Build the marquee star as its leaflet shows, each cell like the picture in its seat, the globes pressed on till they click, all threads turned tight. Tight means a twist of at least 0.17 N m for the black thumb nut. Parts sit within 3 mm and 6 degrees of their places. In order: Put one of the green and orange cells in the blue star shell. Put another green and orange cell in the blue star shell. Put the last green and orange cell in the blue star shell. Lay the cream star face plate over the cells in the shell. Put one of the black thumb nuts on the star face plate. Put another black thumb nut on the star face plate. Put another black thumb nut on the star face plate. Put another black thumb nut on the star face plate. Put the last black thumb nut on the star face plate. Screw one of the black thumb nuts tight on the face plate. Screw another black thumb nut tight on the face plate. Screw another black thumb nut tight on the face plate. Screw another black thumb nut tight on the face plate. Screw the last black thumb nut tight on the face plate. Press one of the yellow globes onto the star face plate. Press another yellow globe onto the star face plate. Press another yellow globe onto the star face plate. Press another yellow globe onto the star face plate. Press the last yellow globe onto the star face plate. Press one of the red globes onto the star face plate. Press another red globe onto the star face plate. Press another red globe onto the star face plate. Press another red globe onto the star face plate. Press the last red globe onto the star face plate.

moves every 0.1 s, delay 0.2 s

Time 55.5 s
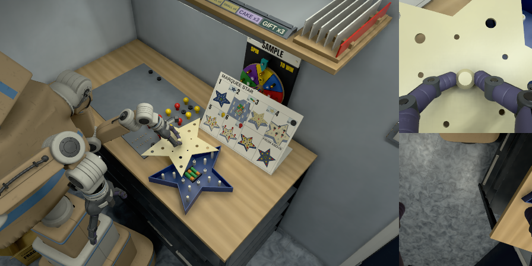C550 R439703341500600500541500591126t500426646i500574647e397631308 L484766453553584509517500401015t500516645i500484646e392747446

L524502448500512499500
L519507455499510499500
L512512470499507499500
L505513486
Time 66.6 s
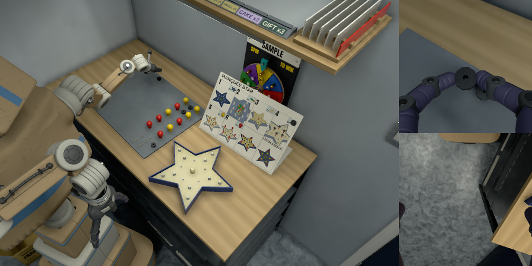C550 R439710341500600500541500591126t500426646i500574647e397637307 L446770578521572567595500469018t500518646i500483646e389737489

L532499442499526499500t500488495e509518473
L531499441499527499500e513515476
L531499440499529499500e514511481
L530499441499530500500e510506491
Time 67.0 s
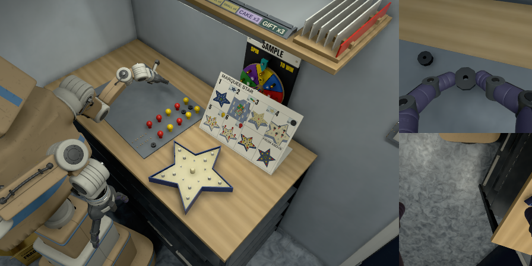C550 R439710341500600500541500591126t500426646i500574647e397637307 L458770557540571557582501443018t500517645i500483646e391745478

L529499440499531500500e502500501
L527499440499531500500e489493513
L526499439499532500500e479485524
L525499438498533500500e477479531
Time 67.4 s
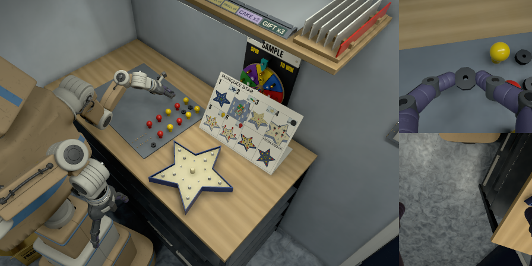C550 R439710341500600500541500591126t500426646i500574647e397637307 L472770529561571535548502412018t500517645i500483646e391745476

L524500437498533500500e485477532
L523499437498533500500e498480527
L522499437498533499500e509484523
L522498435498533499500e519489517
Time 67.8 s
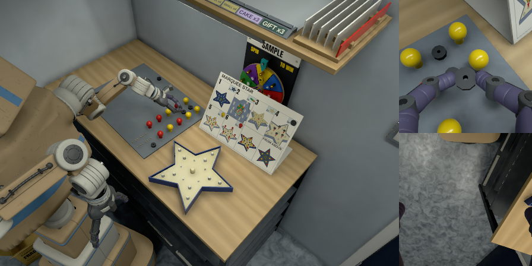C550 R439710341500600500541500591126t500426646i500574647e397637307 L482770503569572505505502400018t500517645i500483646e385738487

L521499435499532500500
L520497435499531500500
L519498435499530500500
L517497435499529499500
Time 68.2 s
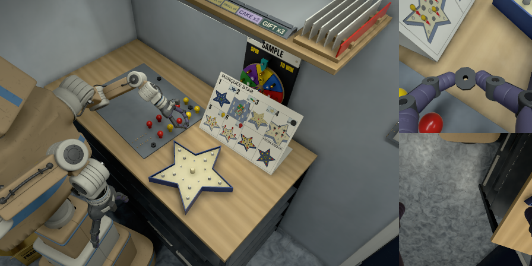C550 R439710341500600500541500591126t500426646i500574647e397637307 L490770477564573475463501407018t500517645i500483646e395734492

L516497435499527499500
L515497435499526500500
L514499433499524500500
L513499434499522500500
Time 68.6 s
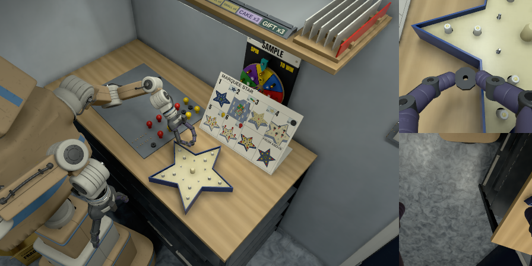C550 R439710341500600500541500591126t500426646i500574647e397637307 L496770453552572455434501425018t500517645i500483646e412733492

L511501437499519500500e542492485
L509502443500515500500e537487490
L505506457500511499500e527491491
L503508474499507499500e516498490
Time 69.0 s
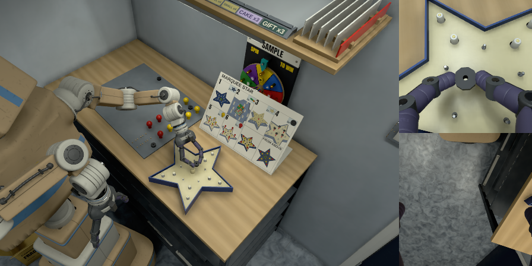C550 R439710341500600500541500591126t500426646i500574647e397637307 L501772423535573441414500449018t500517645i500483646e428730486

L501506487
Lt500491497i500514495
Lt500495498i500508497
Li500507498
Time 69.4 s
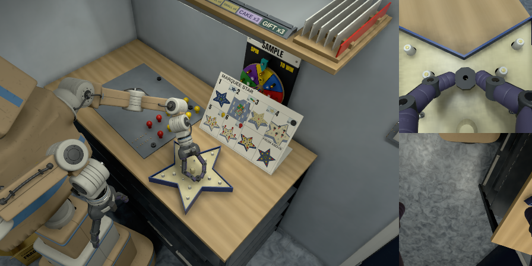C550 R439710341500600500541500591126t500426646i500574647e397637307 L501775416532572438411500454018t500517645i500483646e432730483

hold
L500498500
hold
L500499500
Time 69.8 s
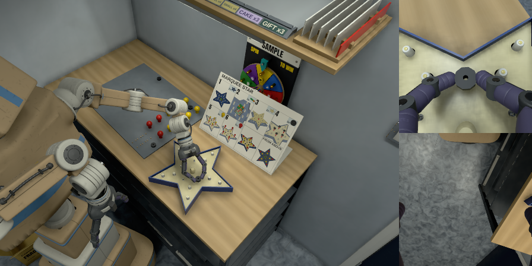C550 R439710341500600500541500591126t500426646i500574647e397637307 L502775416532572438411500454019t500518645i500483646e432730483

L499502500
L499504500
L498505500
L498504500
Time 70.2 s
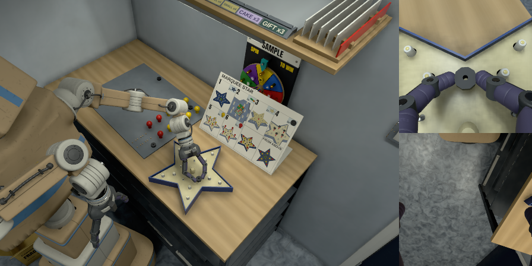C550 R439710341500600500541500591126t500426646i500574647e397637307 L502776416532572438411500454019t500518645i500483646e432730483

L499503499
L499501499
Li500509497
hold
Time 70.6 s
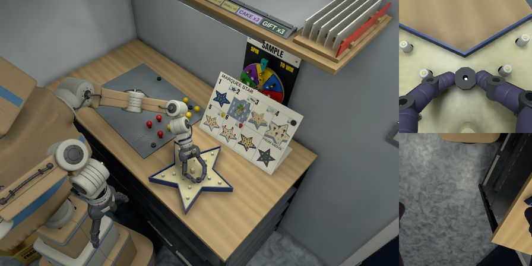C550 R439710341500600500541500591126t500426646i500574647e397637307 L502778416532572438411500454019t500518645i500483646e431731482

Li500508497
Lt500495499i500507498
Lt500498499i500503499
Lt500501500i500499500
Lt500502500i500497500
Lt500503500i500496500
Li500497500
hold
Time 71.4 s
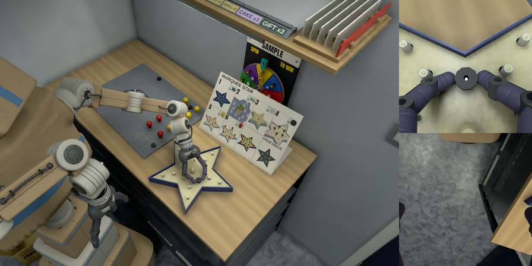C550 R439710341500600500541500591126t500426646i500574647e397637307 L502778417532572438411500454024t500521646i500481646e431731482

Li500498500
hold
L498492500
L498483500t500502500i500498500
L498480506500499500500
L498483515500497500500
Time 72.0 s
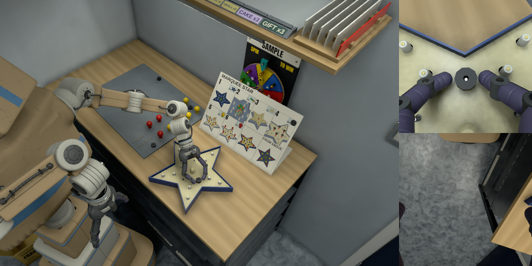C550 R439710341500600500541500591126t500426646i500574647e397637307 L502776417532572438411500454028t500522646i500478646e432730483

L495489531501492500500
L494493547501486500500
L491497559501481501500
L489498564501478501500
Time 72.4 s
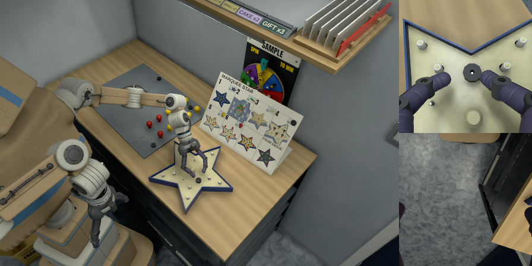C550 R439710341500600500541500591126t500426646i500574647e397637307 L502771426537572442415500447031t500524646i500476646e426727491

L488498566502475501500
L487498566502472502500
L485499566501469502500
L483499567501466502500
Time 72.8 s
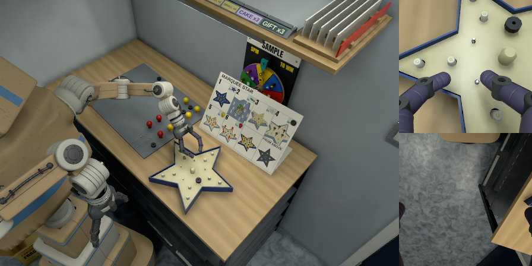C550 R439710341500600500541500591126t500426646i500574647e397637307 L498770453552574457436500423032t500524646i500476647e409725499

L482499566501465502500
L482499564502465503500
L480500565501463503500
L479499565501462503500e485508493
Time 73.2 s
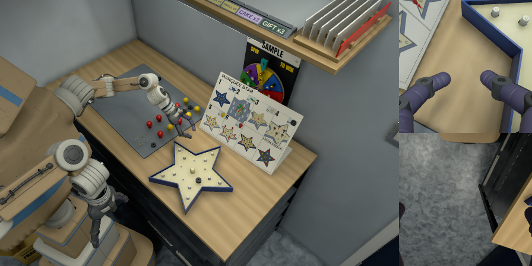C550 R439710341500600500541500591126t500426646i500574647e397637307 L492770480563576484477499403032t500524646i500476647e394726500

L477498565500462502500e501529473
L476498564500462502500e522543457
L474501561499463503500e534538457
L473501559499463504500e533520472
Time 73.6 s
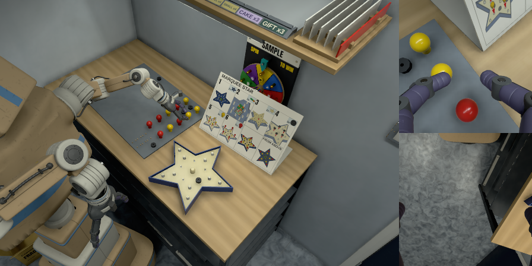C550 R439710341500600500541500591126t500426646i500574647e397637307 L483770512559578521535499406032t500524646i500476646e393736491

L472500560499464503500e528509482
L470499560499465503500e519505490
L468500559498466503500e508500500
L468499557498468502500e497493511
